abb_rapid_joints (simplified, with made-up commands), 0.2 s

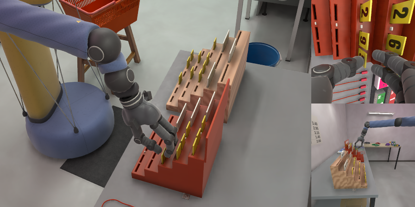R joints 107 76 -115 68 -61 6 94, 777 -908 155, 39 -7 -92, 90 -16 39, 14, tips 0 -10 176, 15 26 178, -15 27 179. Torso joints 732. Base. Camera 938 -1644 1054, -16 71 -69, 98 18 -4
MoveAbsJ [106.7,75.9,-114.8,68.0,-60.6,5.5,94.3], v10, fine, tool0;
g_MoveTo 14.1;
Set_thumb [0.0,-10.1,175.7];
Set_index [15.2,26.2,178.3];
Set_middle [-15.2,26.8,178.5];
Set_torso [731.8];
Set_base [0.0,0.0,0.0];

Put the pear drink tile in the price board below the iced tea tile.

MoveAbsJ [108.7,76.5,-113.7,70.1,-63.6,4.1,95.0], v150, fine, tool0;
g_MoveTo 14.0;
Set_thumb [0.0,-10.0,175.4];
Set_index [15.2,26.2,178.2];
Set_middle [-15.2,27.7,178.9];
